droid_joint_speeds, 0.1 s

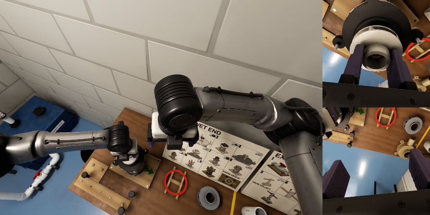R joints 78 20 -66 121 91 -113 100, 378 -32 490, 0 0 -100, 0 -100 0, 94. L joints 72 38 -102 114 67 -75 -96, 418 138 227, 0 0 -100, 6 -100 0, 38. Torso joints 520. Base. Camera 230 -1 876, 54 -1 -84, -2 -100 0

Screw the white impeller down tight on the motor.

[0.00, 0.00, 0.00, 0.00, 0.00, 0.00, 0.00, 0.00, 0.18, -0.04, -0.24, 0.00, 0.06, 0.16, -2.01, 0.70, 0.000, 0.000, 0.000, 0.00]
